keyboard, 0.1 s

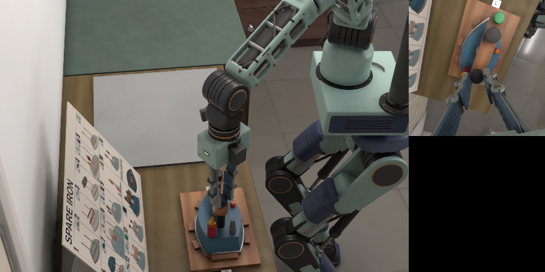R 44 1043 982, 0 100 0, 75 0 66, 24. Base. Camera 1988, 0 66 75, 100 -1 0

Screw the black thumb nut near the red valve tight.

> f1 e11 x9
